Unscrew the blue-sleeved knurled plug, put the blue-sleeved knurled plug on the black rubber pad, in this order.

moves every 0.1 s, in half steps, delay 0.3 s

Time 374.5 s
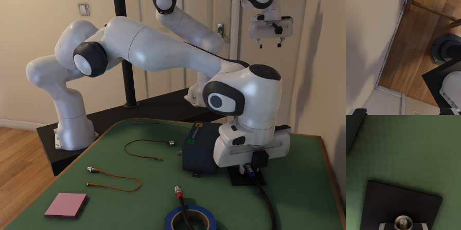C526 R548621406497600510597500522019e450545464 L613577582501599484400500495080e493511589

hold
hold
R500500500
hold
hold
hold
R500500500500500500517
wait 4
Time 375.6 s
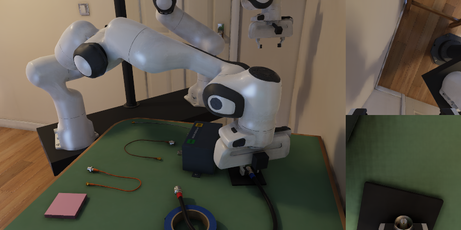C526 R549622406498599510597500523019e450546463 L613577582501599484400500495080e493511589

hold
R500498500500500500508
R500494500
R500482500
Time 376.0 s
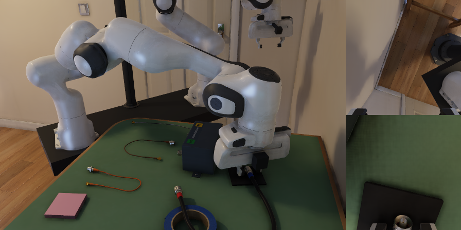C526 R549622406498599510597500523036e450546463 L613577582501599484400500495080e493511589

R499464502
R496446502500500500536
R493436505
R491430508
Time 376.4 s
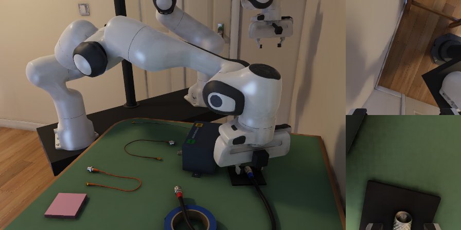C526 R548620406498599510597500523044e449545464 L613577582501599484400500495080e493511589

R486430509
R485438511
R488458508
R493478505
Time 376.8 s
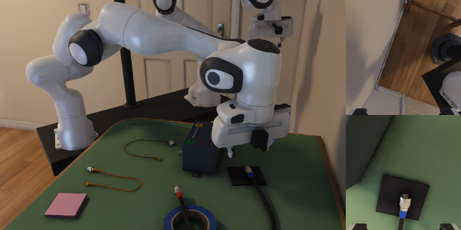C526 R547605408498600510597500523080e447538465 L613577583501599484400500495080e493511589

R497492500
hold
hold
hold
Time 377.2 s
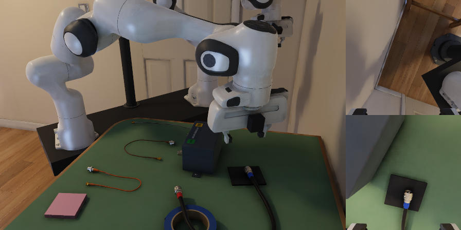C526 R544597409498599510597500523080e444531467 L613577582501599484400500495080e493511589

hold
hold
hold
hold
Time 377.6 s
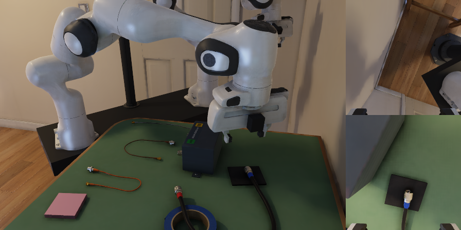C526 R544597409498599510597500523080e444532467 L613577582501599484400500495080e493511589

hold
hold
hold
hold
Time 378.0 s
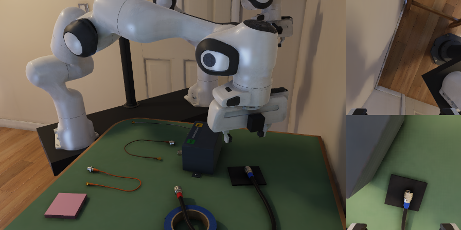C526 R544597409498599510597500523080e444532467 L613577582501599484400500495080e493511589

done
